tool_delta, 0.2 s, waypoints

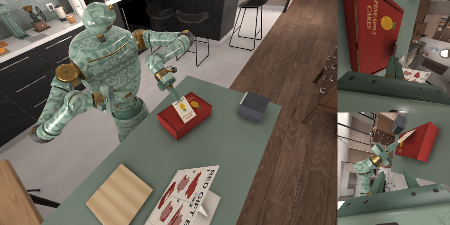R -231 456 504, 84 36 40, -5 79 -61, 50. L -23 522 532, 48 64 -60, 39 -77 -51, 0. Base. Camera 674, -9 76 65, 99 12 0

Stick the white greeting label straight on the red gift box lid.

R500500500 L500481505 B500500500
